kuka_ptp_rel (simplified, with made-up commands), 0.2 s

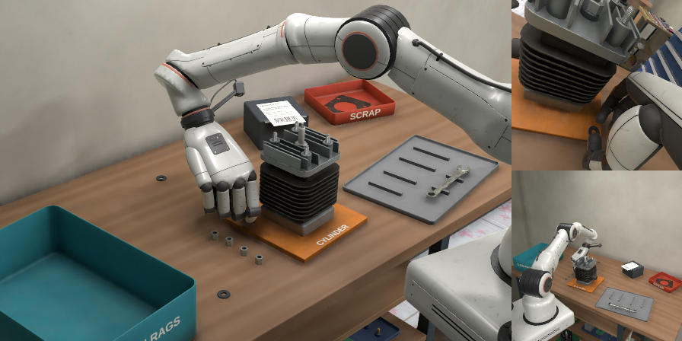R joints -28 62 55 -30 122 164, 556 289 15, -1 -10 -100, -100 -2 1, 9, tips 24 45 153, 25 89 156, 9 62 101, -14 57 90, -30 57 81. Torso joints 508. Base. Camera -661 964 904, 75 -44 -49, -49 -87 2

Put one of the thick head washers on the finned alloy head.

PTP_REL {A1 -0.01, A2 0.55, A3 -0.19, A4 0.31, A5 -0.43, A6 0.17}
GRIP(11.3)
SET_thumb({thumb_x 0.0, thumb_y -2.8, thumb_z 1.3})
SET_index({index_x 0.4, index_y 1.9, index_z 1.4})
SET_middle({middle_x 0.1, middle_y 0.0, middle_z 4.3})
SET_ring({ring_x 0.1, ring_y -0.1, ring_z 3.5})
SET_little({little_x -0.6, little_y -0.6, little_z 2.9})
